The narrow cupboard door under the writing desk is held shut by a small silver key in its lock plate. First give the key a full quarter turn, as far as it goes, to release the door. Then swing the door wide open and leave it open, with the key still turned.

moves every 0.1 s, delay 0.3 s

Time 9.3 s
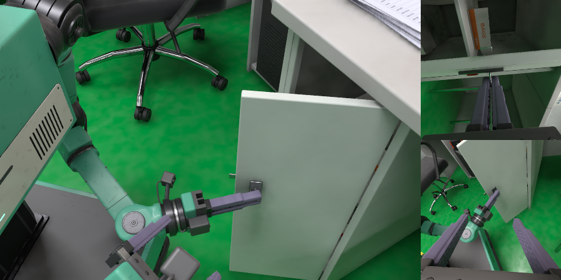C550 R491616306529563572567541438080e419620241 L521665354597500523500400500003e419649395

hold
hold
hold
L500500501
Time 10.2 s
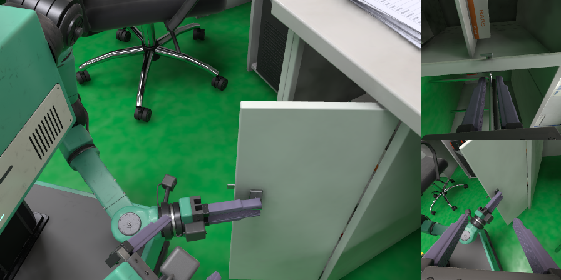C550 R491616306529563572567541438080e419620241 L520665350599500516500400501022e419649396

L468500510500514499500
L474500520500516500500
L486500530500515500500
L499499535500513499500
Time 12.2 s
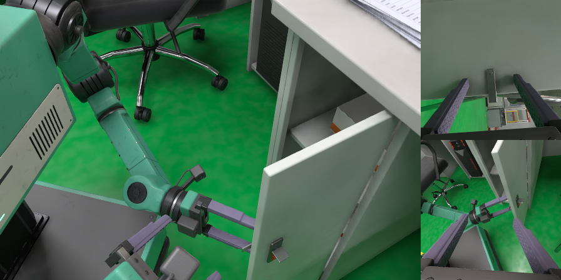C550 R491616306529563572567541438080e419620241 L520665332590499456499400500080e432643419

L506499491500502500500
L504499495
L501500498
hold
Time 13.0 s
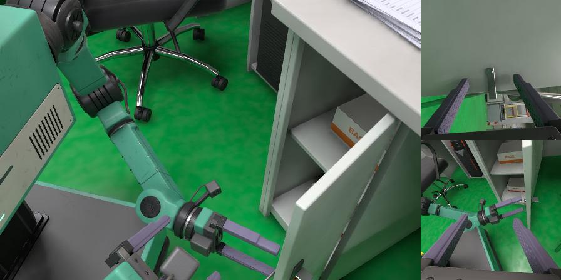C550 R491616306529563572567541438080e419620241 L525665323588500452500400500080e437647411

L500500501
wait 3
L489499506
L477499513
L467499518
L463499521
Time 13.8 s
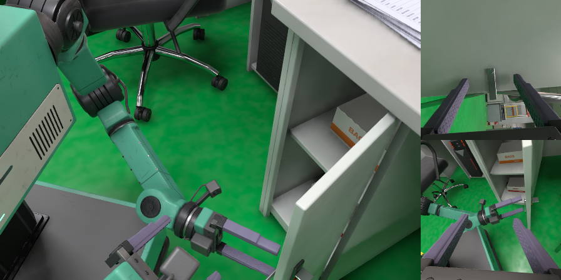C550 R491616306529563572567541438080e419620241 L525665323588500452500400500080e437647411

L466499519
L473499515
L485499509
hold
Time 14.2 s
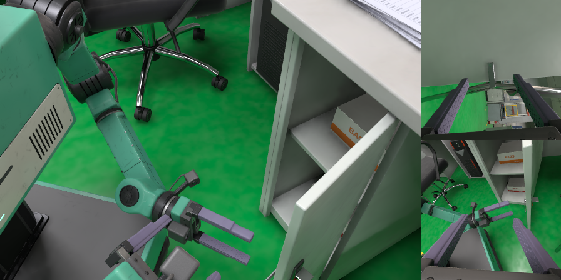C550 R491616306529563572567541438080e419620241 L513665330588500452500400500080e430643420

hold
hold
hold
L499500500
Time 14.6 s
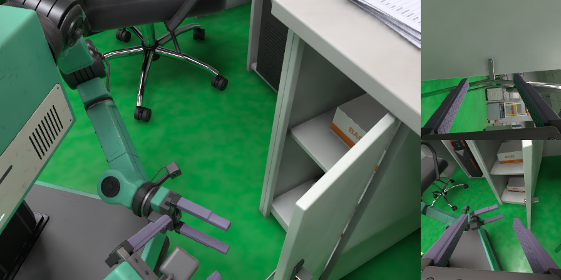C550 R491616306529563572567541438080e419620241 L505665334588500452500400500080e428640425

hold
hold
hold
hold
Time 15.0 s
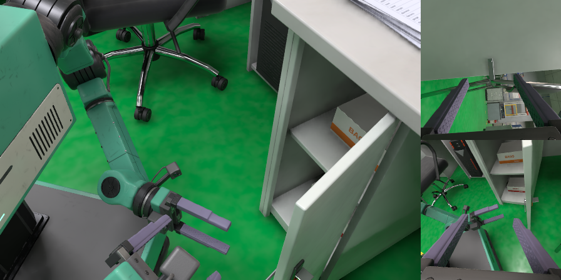C550 R491616306529563572567541438080e419620241 L505665334588500452500400500080e428640425

hold
hold
hold
hold
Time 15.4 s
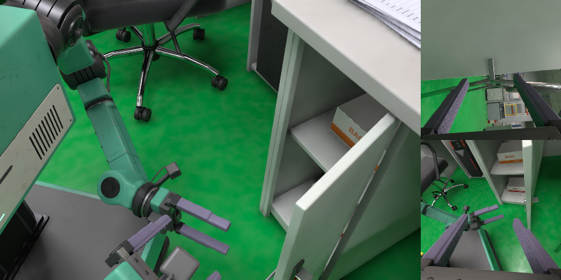C550 R491616307529563572567541438080e419620241 L505665334588500452500400500080e428640425

done
